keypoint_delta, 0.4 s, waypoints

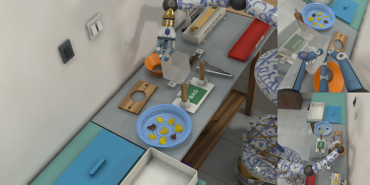R -25 1157 1324, -21 70 -68, -87 20 46, 1, tips 0 -10 146, 6 4 146, -7 5 146. Base. Camera 1330, -9 72 69, 99 12 0

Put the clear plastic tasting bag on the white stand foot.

R560519446502495497509493491t500502499i497498499m502498499 B500500500
